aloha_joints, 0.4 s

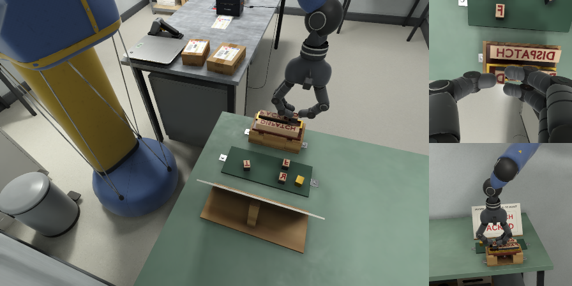R joints 110 -15 -141 68 -49 35 -19, 877 165 102, 3 -12 -99, -97 -24 0, 10, tips 0 -18 159, 15 15 161, -15 15 160. Torso joints 757. Base. Camera 989 -376 589, -40 51 -76, 82 57 -5
[1.916, -0.255, -2.462, 1.182, -0.862, 0.605, -0.326, 0.07, 0.000, -0.018, 0.159, 0.015, 0.015, 0.161, -0.015, 0.015, 0.160, 0.757, 0.000, 0.000, 0.000]

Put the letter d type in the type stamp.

[1.898, -0.261, -2.425, 1.186, -0.942, 0.528, -0.354, 0.00, 0.000, -0.010, 0.155, 0.015, 0.009, 0.157, -0.015, 0.010, 0.157, 0.757, 0.000, 0.000, 0.000]
